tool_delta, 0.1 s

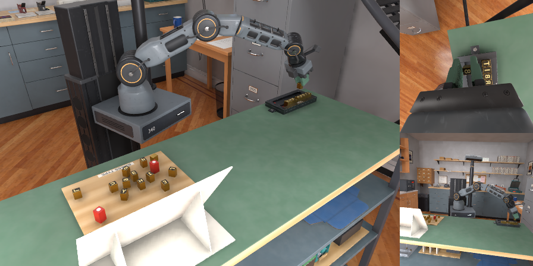R 420 503 1259, 40 87 30, 59 1 -81, 19. Base. Camera 1442, -1 51 86, 100 2 0

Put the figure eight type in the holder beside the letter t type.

R501500502499500500481 B500500500
